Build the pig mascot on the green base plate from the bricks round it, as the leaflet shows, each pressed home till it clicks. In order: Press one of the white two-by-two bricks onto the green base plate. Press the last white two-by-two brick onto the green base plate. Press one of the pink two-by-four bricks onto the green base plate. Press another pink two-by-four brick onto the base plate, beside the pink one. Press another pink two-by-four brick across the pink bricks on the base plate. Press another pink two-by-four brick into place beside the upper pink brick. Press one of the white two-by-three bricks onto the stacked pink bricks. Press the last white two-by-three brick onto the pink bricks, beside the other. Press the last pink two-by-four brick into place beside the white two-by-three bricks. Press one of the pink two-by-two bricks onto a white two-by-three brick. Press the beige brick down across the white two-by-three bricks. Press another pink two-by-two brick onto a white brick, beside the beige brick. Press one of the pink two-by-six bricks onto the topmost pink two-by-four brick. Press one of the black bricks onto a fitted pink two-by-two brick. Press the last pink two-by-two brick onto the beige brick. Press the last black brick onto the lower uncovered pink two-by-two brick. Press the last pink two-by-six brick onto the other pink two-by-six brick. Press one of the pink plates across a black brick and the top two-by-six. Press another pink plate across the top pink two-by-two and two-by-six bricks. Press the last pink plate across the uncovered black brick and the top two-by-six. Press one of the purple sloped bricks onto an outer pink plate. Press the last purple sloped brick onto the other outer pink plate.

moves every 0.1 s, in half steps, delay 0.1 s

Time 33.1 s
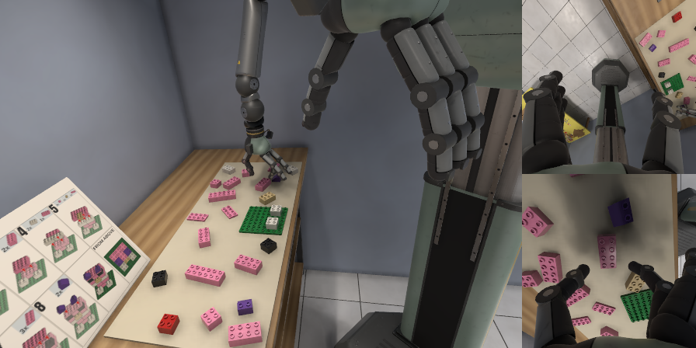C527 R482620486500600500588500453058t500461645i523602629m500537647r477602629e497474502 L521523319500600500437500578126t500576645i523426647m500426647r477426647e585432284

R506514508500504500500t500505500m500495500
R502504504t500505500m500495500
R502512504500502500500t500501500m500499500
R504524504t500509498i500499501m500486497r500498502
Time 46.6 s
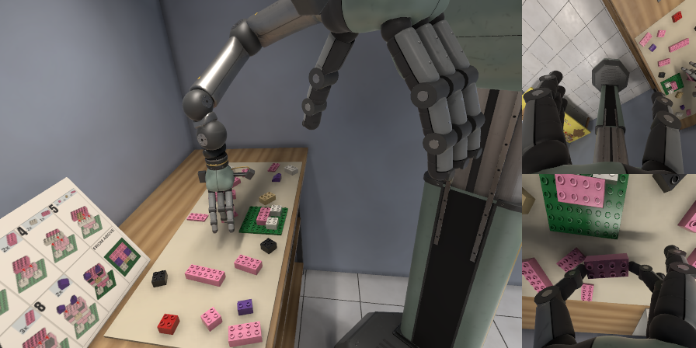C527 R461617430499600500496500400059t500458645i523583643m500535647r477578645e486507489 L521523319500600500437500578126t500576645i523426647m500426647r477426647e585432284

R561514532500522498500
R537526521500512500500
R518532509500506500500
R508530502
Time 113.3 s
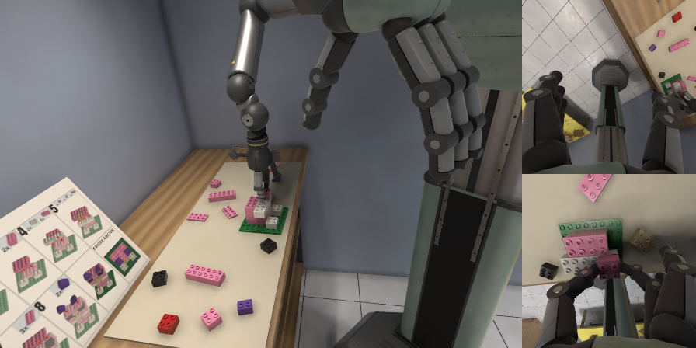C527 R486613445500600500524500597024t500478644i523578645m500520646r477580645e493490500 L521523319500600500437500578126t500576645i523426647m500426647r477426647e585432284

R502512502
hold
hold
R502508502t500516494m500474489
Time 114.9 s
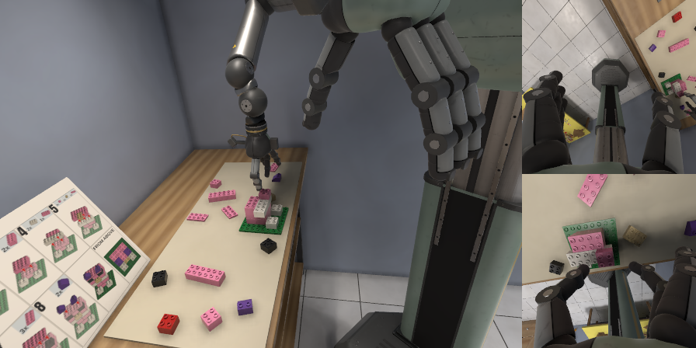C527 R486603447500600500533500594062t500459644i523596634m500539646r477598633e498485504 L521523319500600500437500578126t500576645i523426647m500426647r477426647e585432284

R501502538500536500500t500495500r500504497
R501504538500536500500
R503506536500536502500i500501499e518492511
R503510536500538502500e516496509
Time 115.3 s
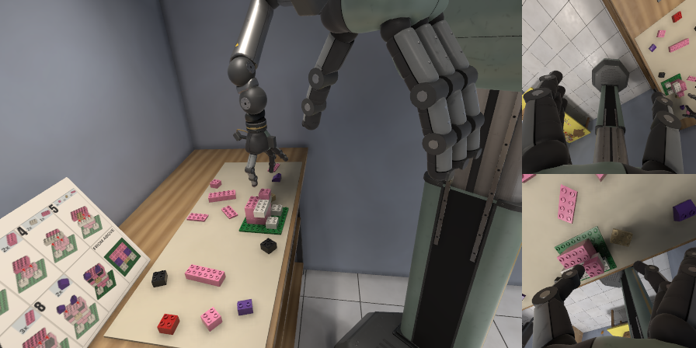C527 R486604456501600500558500582074t500453645i523602629m500545647r477603629e503481507 L521523319500600500437500578126t500576645i523426647m500426647r477426647e585432284

R503516534500536500500e512498508
R503522530500528500500
R503528520500520502500
R504542510500512500500
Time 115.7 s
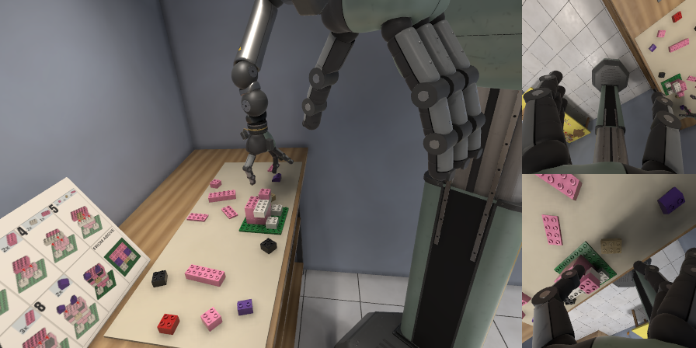C527 R486609462500600500576500565074t500453645i523603629m500545647r477603629e506480508 L521523319500600500437500578126t500576645i523426647m500426647r477426647e585432284

R502548502500504500500
R502540500
R502526500
R504512500
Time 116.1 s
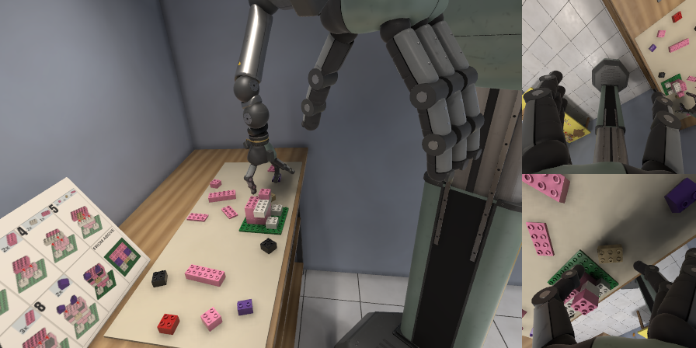C527 R486618463500600500578500563074t500453645i523603629m500545647r477603629e501484506 L520523319500600500437500578126t500576645i523426647m500426647r477426647e585432284

hold
hold
hold
hold
hold
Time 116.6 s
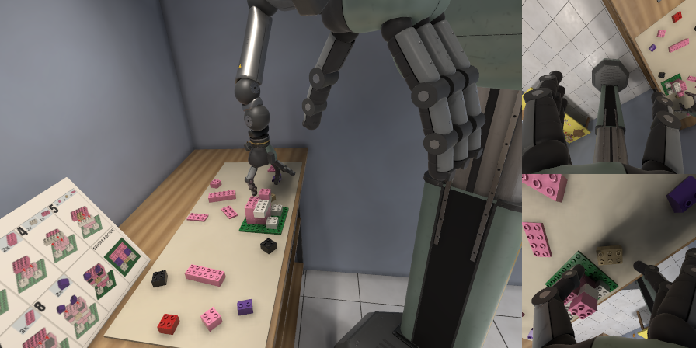C527 R486619463500600500578500563074t500453645i523603629m500545647r477603629e500485505 L521523319500600500437500578126t500576645i523426647m500426647r477426647e585432284

hold
R502512502t500504500m500497499
R504528504t500507500m500493499
R504536504t500510500m500490500
R504534502t500512500m500489500
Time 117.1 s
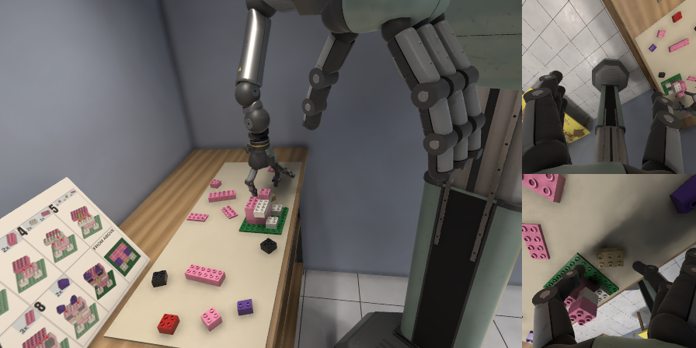C527 R486622463500600500578500563069t500456645i523603629m500542646r477603629e498487504 L521523319500600500437500578126t500576645i523426647m500426647r477426647e585432284

R502526500t500512500m500488500
R502514500t500512500m500488500
R504506500t500501500m500498500
Rt500503499i500497503m500493499r500498501
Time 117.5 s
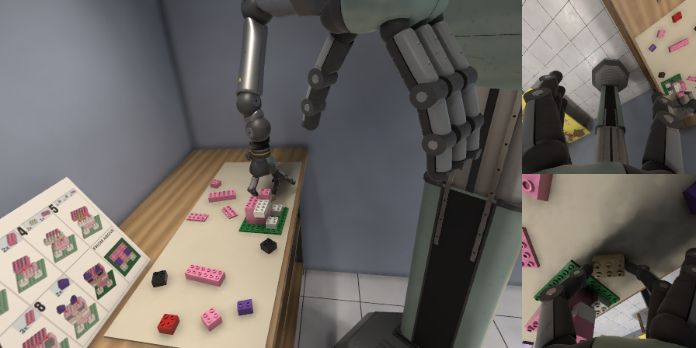C527 R486628464500600500578500563045t500468645i523603629m500530646r477603629e495490501 L521523319500600500437500578126t500576645i523426647m500426647r477426647e585432284

Rt500506498i500494505m500488497r500495504
R502498500t500509498m500487497r500494505
Rt500510498i500494505m500487497r500494505
Ri500494505r500494505
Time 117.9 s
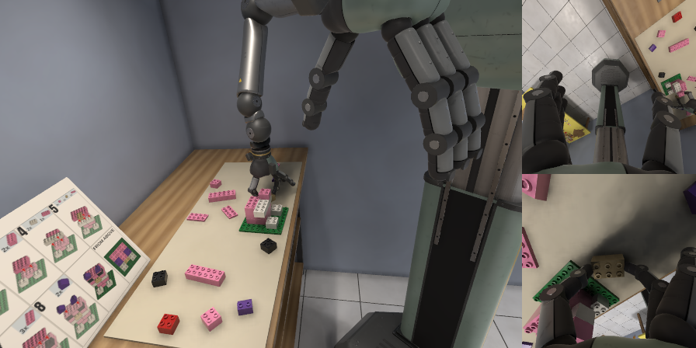C527 R486629464500600500578500563043t500468644i523598633m500529646r477599632e495490501 L521523319500600500437500578126t500576645i523426647m500426647r477426647e585432284

Ri500493505r500494505
Ri500493505r500493505
hold
Ri500495503
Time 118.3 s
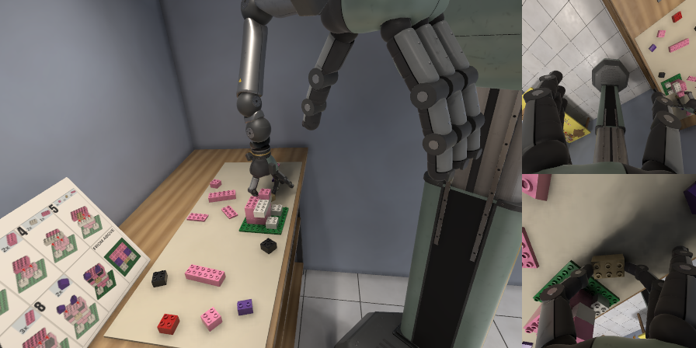C527 R486629464500600500578500563043t500468645i523591639m500529646r477592638e495490501 L521523319500600500437500578126t500576645i523426647m500426647r477426647e585432284

R502496500r500496502
R502480500
R502460500i500496502r500496502
R504436500r500495502
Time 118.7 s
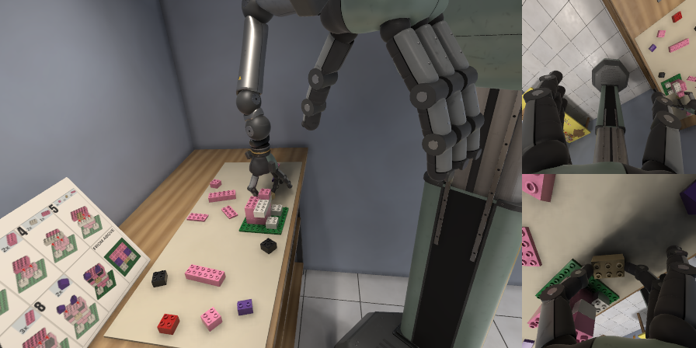C527 R486626464500600500578500563043t500468645i523586641m500529646r477586642e496489502 L521523319500600500437500578126t500576645i523426647m500426647r477426647e585432284

R504422498
R504424496500502500500i500496502r500495502e545466529
R502434494500506500500r500496502
R501446482500516500500
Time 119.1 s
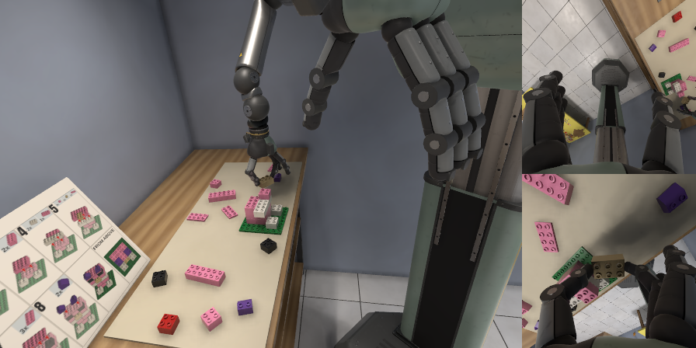C527 R486610463500600500579500562043t500468645i523582643m500529646r477580644e504481508 L521523319500600500437500578126t500576645i523426647m500426647r477426647e585432284

R501456468500528500500
R501466462500536500500
R503474460500538500500
R503480458500538500500
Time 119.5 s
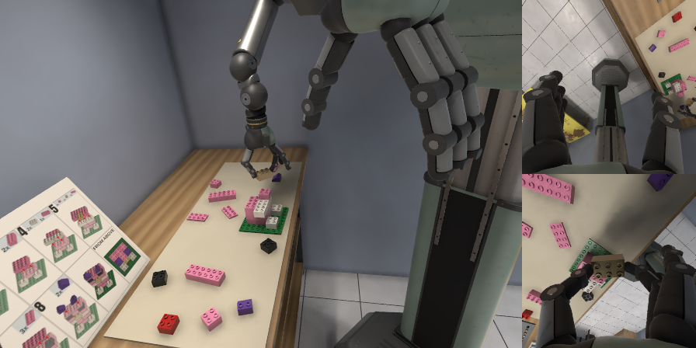C527 R486602457500600500590500543043t500468645i523580644m500529646r477578645e507479509 L521523319500600500437500578126t500576645i523426647m500426647r477426647e585432284

R503484458500538500500i500498500
R503486460500538500500
R503488460500538500500
R503492458502538500500
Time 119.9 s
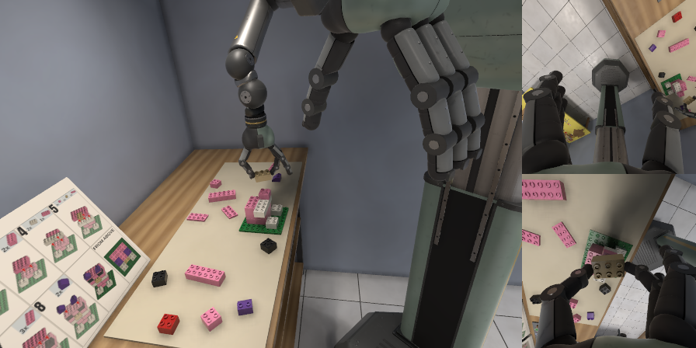C527 R486598448500600500599500515043t500468645i523578645m500529646r477578645e502482507 L521523319500600500437500578126t500576645i523426647m500426647r477426647e585432284

R503494458502538500500
R503498460500538500500
R503502462500536500500
R503516474500526500500
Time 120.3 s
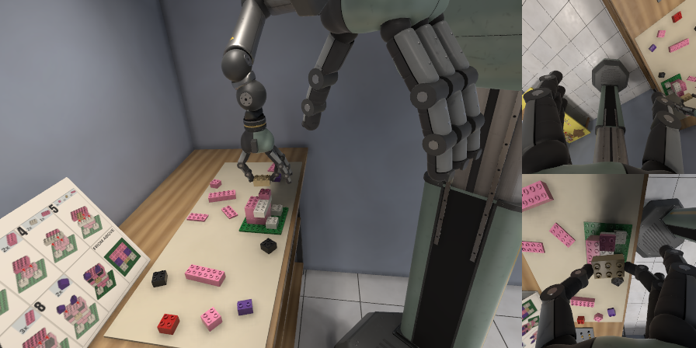C527 R486598439500600500599500486043t500468645i523578644m500529646r477578645e496487502 L521523319500600500437500578126t500576645i523426647m500426647r477426647e585432284

R503530484500516502500
R504544494
R502550498
R502538500
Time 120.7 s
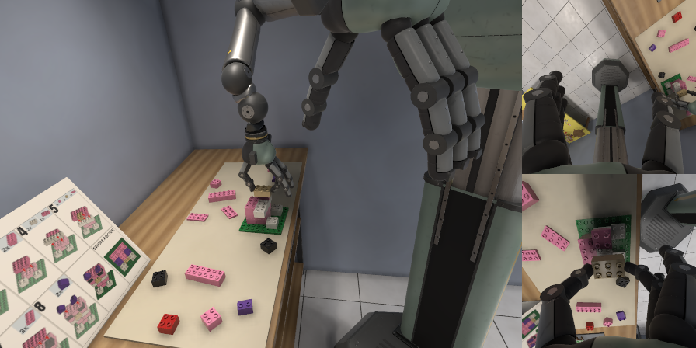C527 R486606436500600500597500476043t500468645i523578644m500529646r477578645e490491497 L521523319500600500437500578126t500576645i523426647m500426647r477426647e585432284

R504522502
R504510500
hold
hold
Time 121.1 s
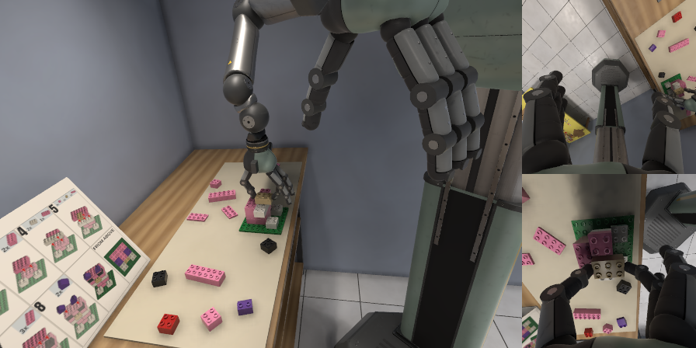C527 R486611436500600500597500476043t500468645i523578644m500529646r477578645e489494495 L521523319500600500437500578126t500576645i523426647m500426647r477426647e585432284

hold
Rt500517496i500503499m500475492r500503498
Rt500528491i500504499m500460482r500504498
Rt500533487i500502500m500453475r500502499
Rt500534486i500499501m500452474
Ri500497501r500498501
hold
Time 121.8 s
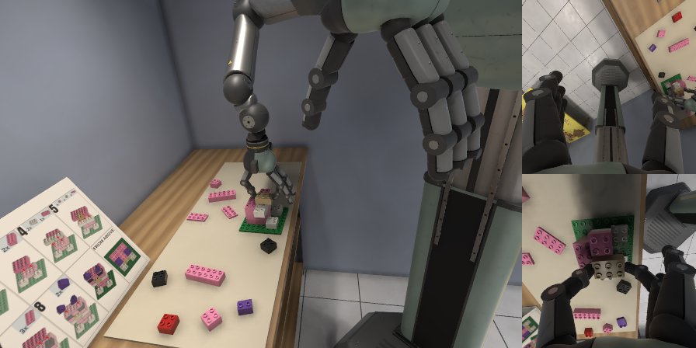C527 R486611436500600500597500476040t500470644i523579644m500528646r477580644e489494495 L521523319500600500437500578126t500576645i523426647m500426647r477426647e585432284

Rr500498501
Ri500499500r500498501
R502498500
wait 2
R502498502
R504500506498500498500
R504502506
R504502504
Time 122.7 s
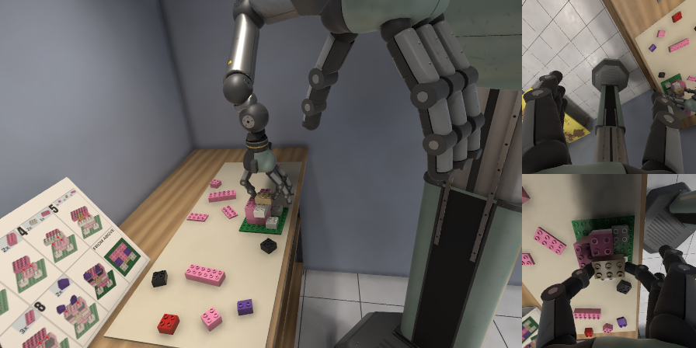C527 R486611436500600500597500476040t500470644i523578645m500528646r477578645e489493496 L521523319500600500437500578126t500576645i523426647m500426647r477426647e585432284

R504504502
R502506500
R502508500
R502510500
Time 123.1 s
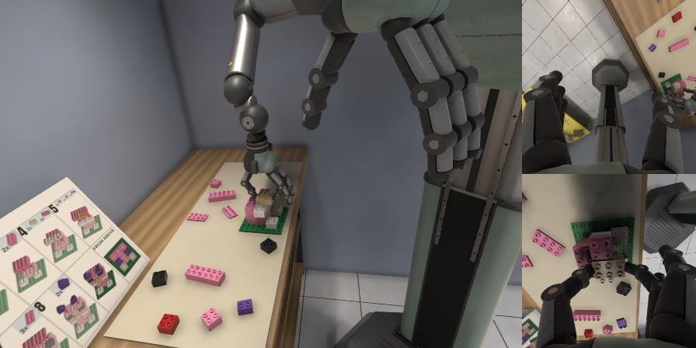C527 R486612437501600499597499476040t500470644i523578645m500528646r477578645e489493496 L521523319500600500437500578126t500576645i523426647m500426647r477426647e585432284

R502514500
R502516500
R504512500
R504512500
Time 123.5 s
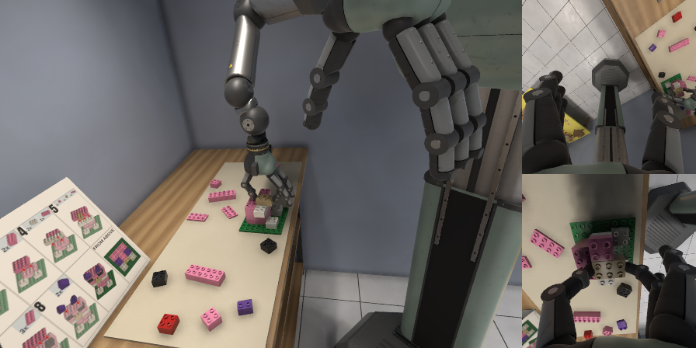C527 R486613437500600499597499476040t500471644i523578645m500529646r477578645e489494496 L521523319500600500437500578126t500576645i523426647m500426647r477426647e585432284

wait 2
R504508500t500517495m500473491
R504504500t500499500m500499500
R504502500m500500501
R502498500
R504496500t500500499m500499500
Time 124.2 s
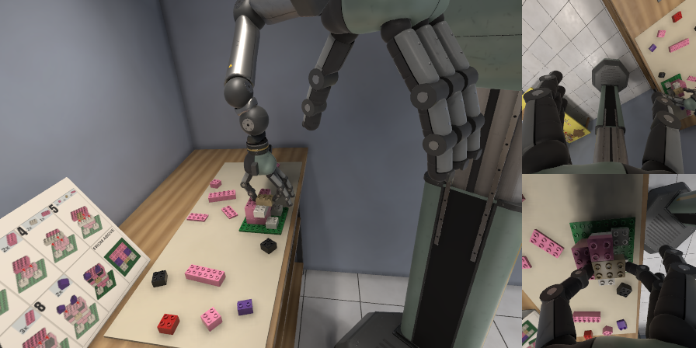C527 R486613437501600499597499476044t500469644i523578645m500530646r477578645e489494496 L521523319500600500437500578126t500576645i523426647m500426647r477426647e585432284

R504492500t500499500i500502499m500500499r500502499
R504480500t500495500i500503499m500504499r500503499
R502466502t500492501i500513493m500507500r500513493
R496460508t500493501i500517490r500516491
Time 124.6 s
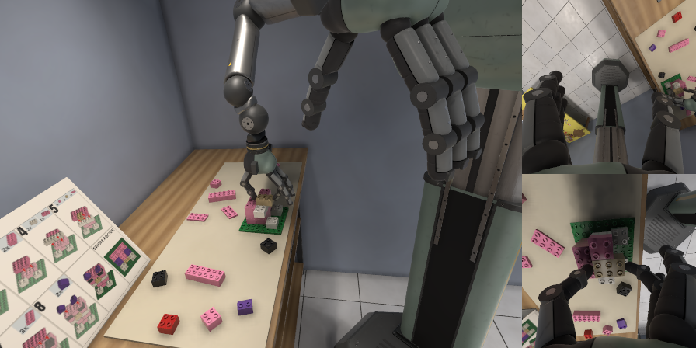C527 R486611437501600499597499476047t500467644i523579644m500532646r477579644e490493496 L521523319500600500437500578126t500576645i523426647m500426647r477426647e585432284

R485460519500502500500t500496501i500516490m500503500r500517488
R467466541500506500500i500513491r500512491
R450472564502508500500i500508494r500508493
R440482578502508500500i500505496r500505496e539476531
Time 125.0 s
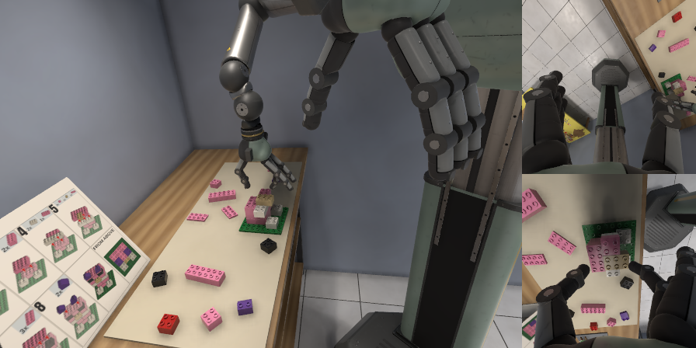C527 R482603442501600499597499474058t500461645i523597633m500537646r477597634e495487501 L521523319500600500437500578126t500576645i523426647m500426647r477426647e585432284

R435488582500510502500e537482527
R433494584500510502500r500502499e525490517
R433500586500510500500
R433506584500510500500
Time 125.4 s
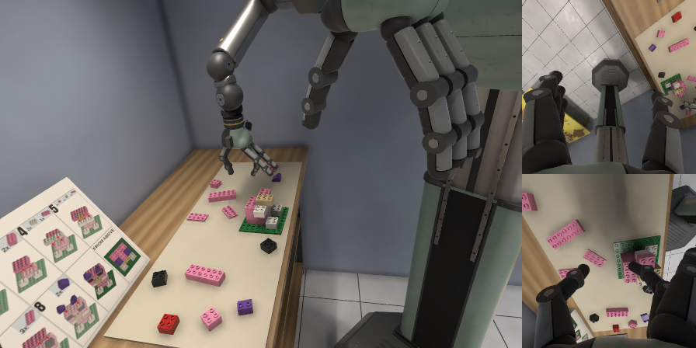C527 R468601460500600500595500468058t500461645i523602629m500537646r477602629e503483507 L521523319500600500437500578126t500576645i523426647m500426647r477426647e585431284

R433510584500510502500
R435514584502510502500
R433520584502510502500
R437530580500508502500
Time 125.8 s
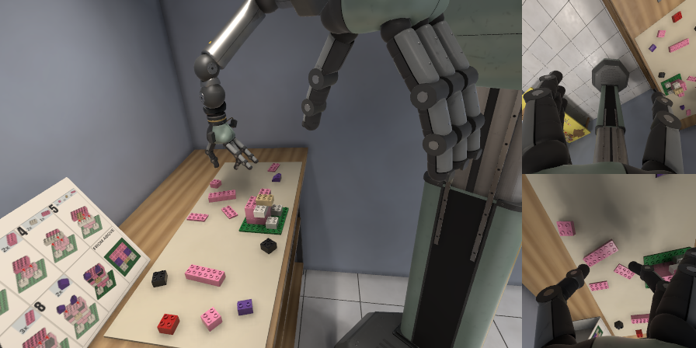C527 R452603479501600500592499460058t500461645i523602629m500537646r477603629e502483506 L521523319500600500437500578126t500576645i523426647m500426647r477426647e585432284

R442538574500508502500
R454544560502506500500
R467546541502504502500
R485538521
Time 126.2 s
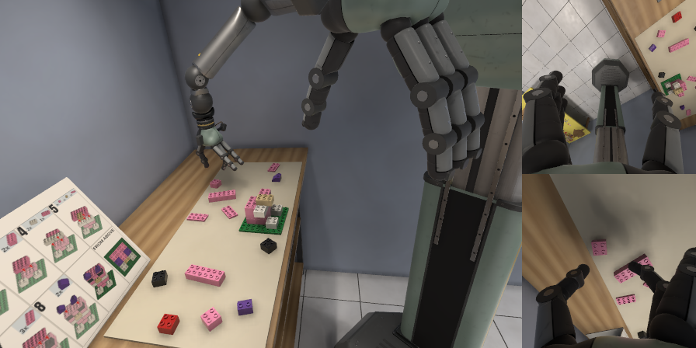C527 R439612495501600500589499455058t500461645i523602629m500537646r477602629e494488501 L521523319500600500437500578126t500576645i523426647m500426647r477426647e585432284

R498526506500502502500
R504512502
hold
hold
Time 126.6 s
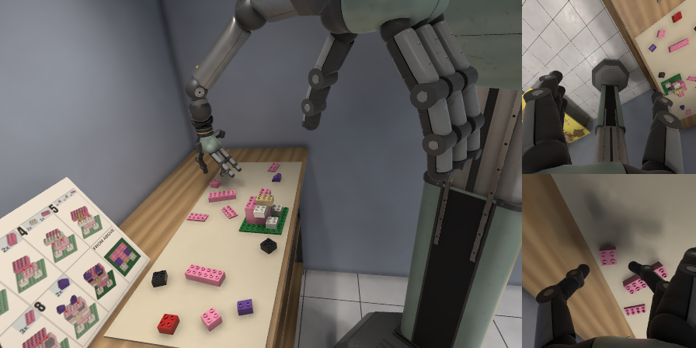C527 R437619498500600500589500454058t500461645i523602629m500537646r477602629e491492497 L521523319500600500437500578126t500576645i523426647m500426647r477426647e585431283

hold
hold
hold
hold
R502514498t500503500m500497500
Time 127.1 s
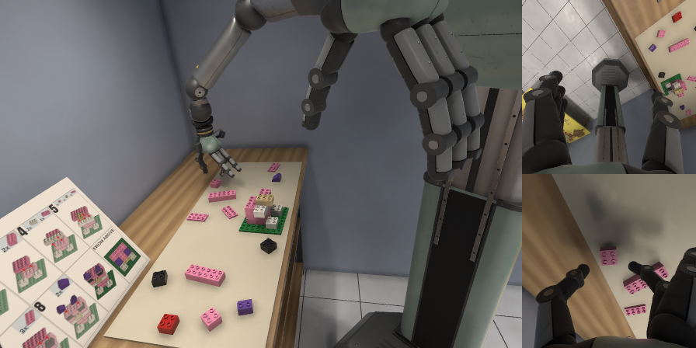C527 R437619498500600500589500454058t500461645i523602629m500537646r477602629e491492497 L521523319500600500437500578126t500576645i523426647m500426647r477426647e585431284

R500530498500498500500t500507500m500493500
R500538498t500510500m500490500
R502538498t500512500m500488500
R504528498t500512500m500488500
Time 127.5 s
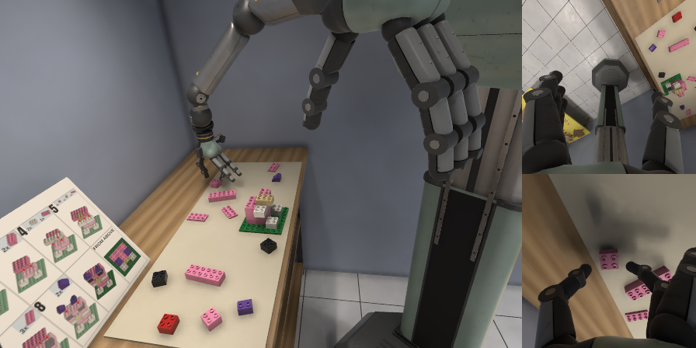C527 R436624497500600500589500455048t500466645i523602629m500532646r477602629e488496494 L521523319500600500437500578126t500576645i523426647m500426647r477426647e585432284

R502516498t500512500m500488500
Rt500502499m500498499
Rt500505499i500499501m500493498r500499501
Rt500507497i500495504m500488496r500495504
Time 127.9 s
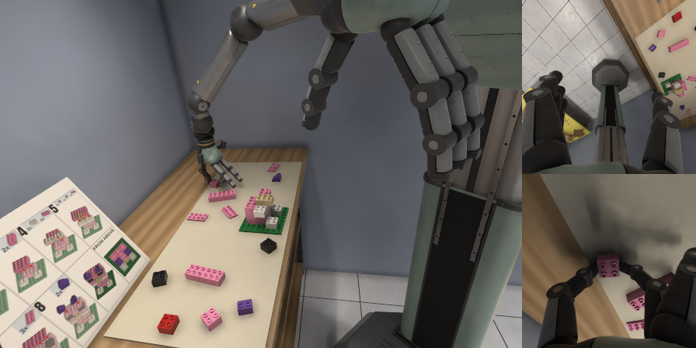C527 R436629497500600500589500455028t500476645i523602629m500522647r477602629e487499492 L521523319500600500437500578126t500576645i523426647m500426647r477426647e585431284

Rt500509497i500492506m500487496r500493505
R502498500t500509497m500487496r500494505
Ri500494505r500494505
Ri500493504r500493505
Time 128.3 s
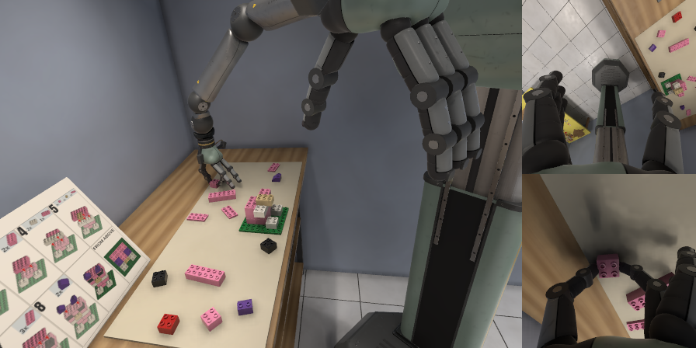C527 R436629497500600500589500455027t500476645i523595635m500521646r477596634e487499492 L521523319500600500437500578126t500576645i523426647m500426647r477426647e585431284

Ri500493504
Ri500493504r500494504
Ri500493504r500493504
R504494500
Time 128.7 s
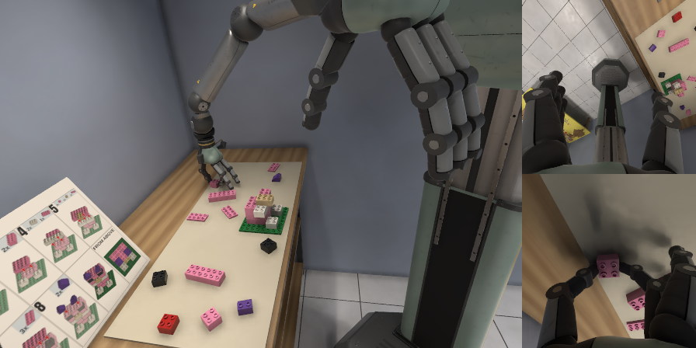C527 R436629497500600500589500455027t500476645i523588640m500521646r477589639e487499492 L521523319500600500437500578126t500576645i523426647m500426647r477426647e585431284

R504480498i500493504
R506460496i500494503r500496502
R513440484500498500500
R527426467500496500500r500496502
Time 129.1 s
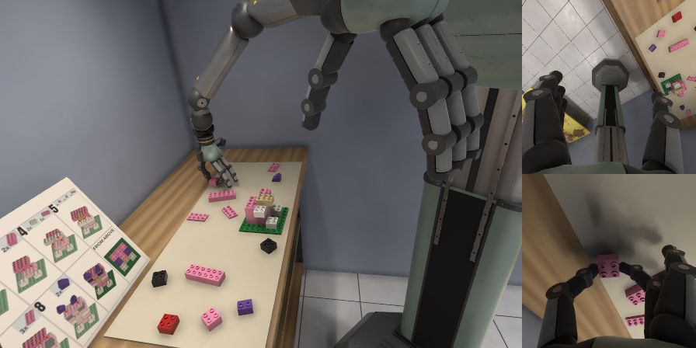C527 R437625497500600500589500455027t500476645i523581644m500521646r477583643e488496495 L521523319500600500437500578126t500576645i523426647m500426647r477426647e585431284

R540426447500494500500
R550436430500494500500
R555448418500494500500e529478523
R557458416500492498500e521492517
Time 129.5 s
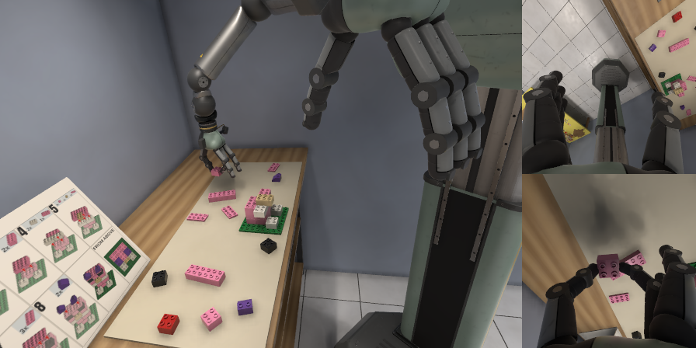C527 R444610486499600500591501458027t500476645i523578645m500521646r477580644e496486503 L521523319500600500437500578126t500576645i523426647m500426647r477426647e585431284

R559466412500490498500
R561472410500492500500
R563480410500492500500
R563484410500490498500
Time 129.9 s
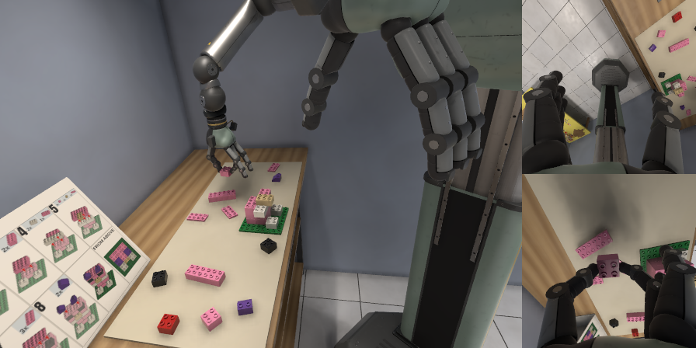C527 R457602467499600501593501464027t500476645i523578645m500521646r477580645e500484505 L521523319500600500437500578126t500576645i523426647m500426647r477426647e585432284

R563488408500492498500
R565494406498492500500
R563502410498490500500
R561508414500490500500
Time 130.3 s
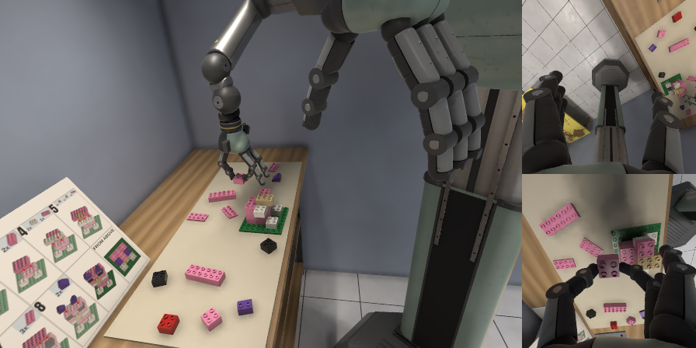C527 R470600446500600500595501470027t500476645i523578645m500521646r477580645e496486502 L521523319500600500437500578126t500576645i523426647m500426647r477426647e585432284

R552514424500494498500
R542522441500494498500
R525532467
R514536486
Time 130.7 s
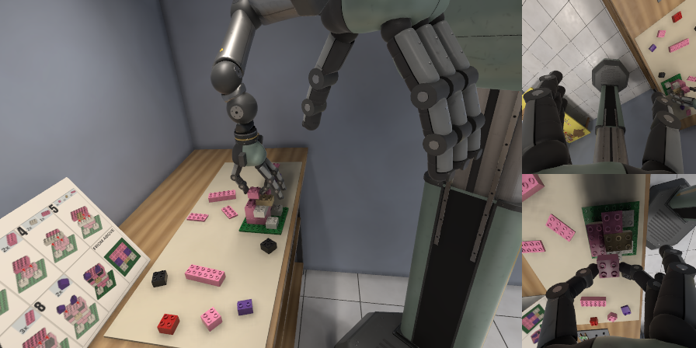C527 R481603430500600500597500476027t500476645i523578645m500521646r477580645e486494493 L521523319500600500437500578126t500576645i523426647m500426647r477426647e585432284

R506530498
R504520500
R502508500
hold
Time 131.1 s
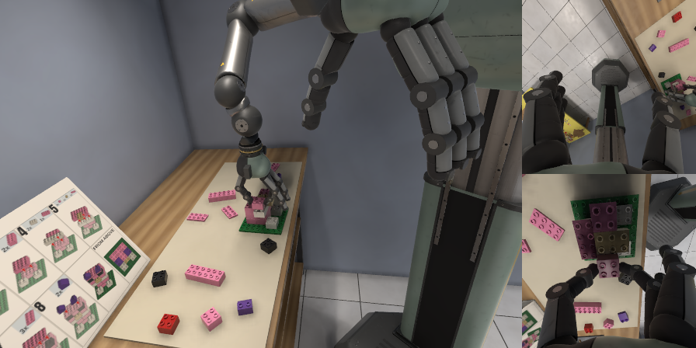C527 R482610428501600500597500476027t500476645i523578645m500521646r477580645e484497490 L521523319500600500437500578126t500576645i523426647m500426647r477426647e585432284

hold
hold
Rt500511497i500501499m500483494
Rt500521492i500504498m500469485r500503498
Rt500531485i500503498m500456473r500502499
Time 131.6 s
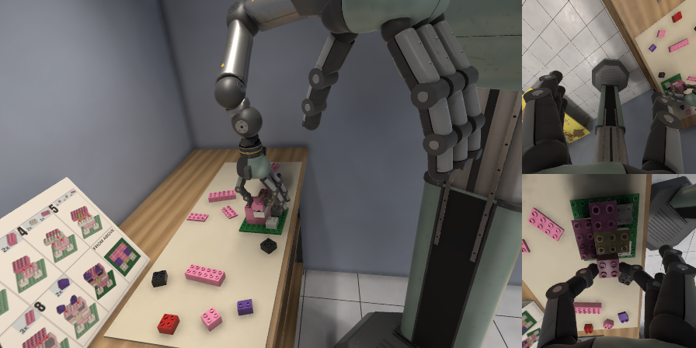C527 R482611428501600500597500476026t500477645i523578645m500521646r477580645e484497490 L521523319500600500437500578126t500576645i523426647m500426647r477426647e585432284

R502498500500500502500t500532484i500501500m500455472r500500499
Ri500498501r500498501
Rr500497501
Ri500498501
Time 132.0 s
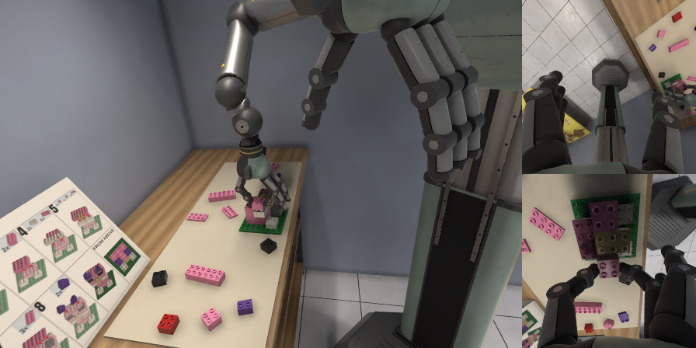C527 R482611428500600500597500476024t500478644i523579644m500520646r477579644e484497490 L521523319500600500437500578126t500576645i523426647m500426647r477426647e585432284

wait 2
R504500502500500498500
R504502506
R504504506498500498500
R504504502
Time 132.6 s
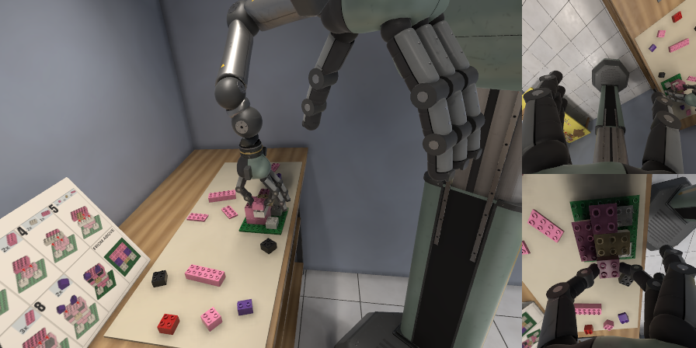C527 R482611429501600500597499476024t500478644i523579645m500520646r477578645e484497490 L521523319500600500437500578126t500576645i523426647m500426647r477426647e585432284

R504504500
R502506500
R502508500
R504512500
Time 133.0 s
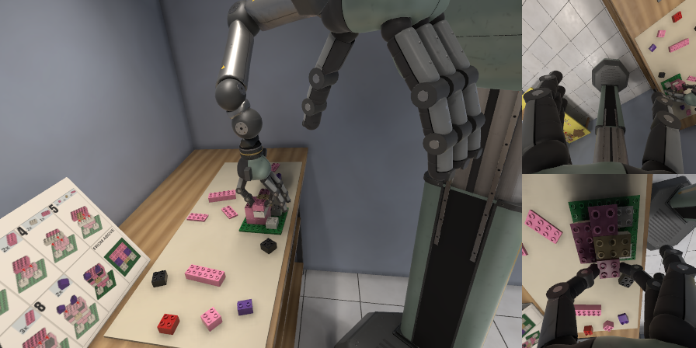C527 R482612429501600499597499476024t500478644i523579645m500520646r477578645e485497491 L521523319500600500437500578126t500576645i523426647m500426647r477426647e585432284

R504514500
R504516500e492504488
R504514500
hold
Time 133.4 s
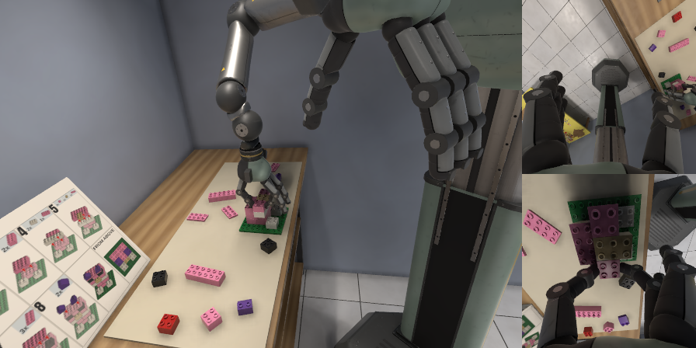C527 R482613429501600499597499476024t500479644i523579645m500520645r477578645e484497490 L521523319500600500437500578126t500576645i523426647m500426647r477426647e585432284

hold
hold
R504508500t500516494m500475490
R504504500t500499500m500499500
R504502500m500500501
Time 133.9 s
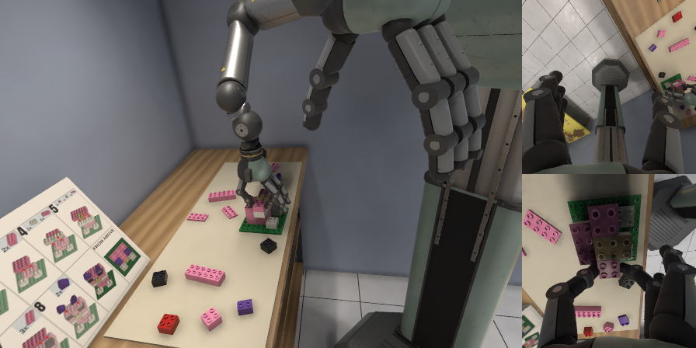C527 R482613429501600499597499476025t500478644i523579645m500521646r477578645e484497490 L521524319500600500437500578126t500576645i523426647m500426647r477426647e585432284

R504498500
R504496500t500499500m500499500
R504492500m500500499
R504482500t500496500i500502499m500504499r500502499
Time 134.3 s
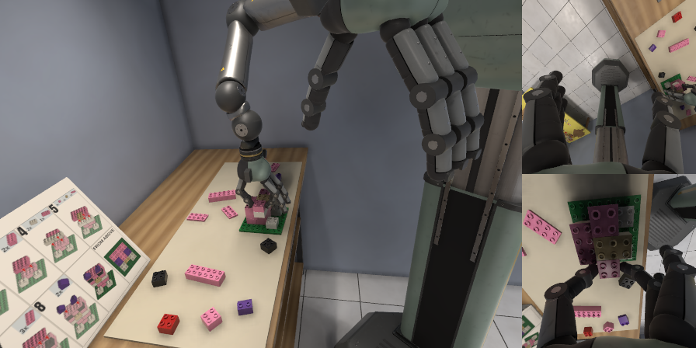C527 R482613429501600499597498476029t500476644i523579645m500523647r477578645e484497490 L521523319500600500437500578126t500576645i523426647m500426647r477426647e585432284

R502470498t500490500i500512493m500510499r500512494
R498462492t500485501i500514492m500513500r500517491
R491462484t500486501i500514492m500513501r500514492
R475470465502502502500t500487501i500511492m500512501r500512491
